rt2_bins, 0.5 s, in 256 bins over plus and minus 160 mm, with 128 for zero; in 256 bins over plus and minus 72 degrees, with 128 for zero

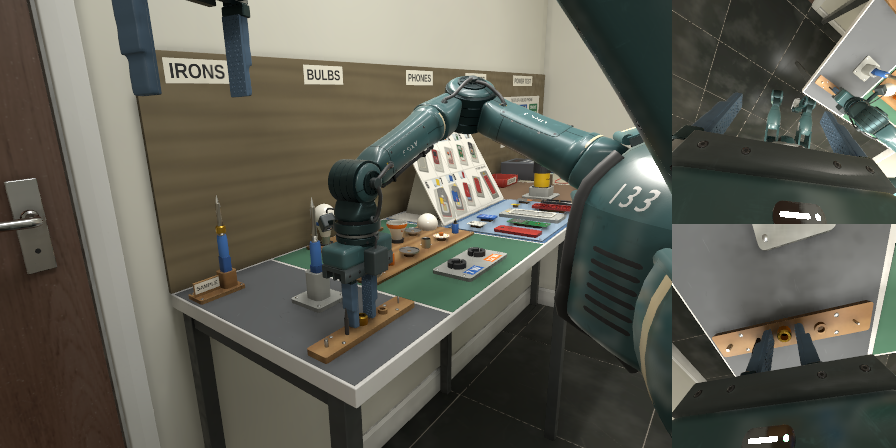R 427 -94 26, 0 0 -100, -34 -94 0, 30. L 471 156 364, 0 0 -100, 0 -100 0, 110. Base. Camera 205 471 331, 40 -88 -25, -92 -40 -6

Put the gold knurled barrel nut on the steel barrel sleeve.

0 128 128 126 128 128 128 254 128 128 128 128 128 128 0 128 128 128
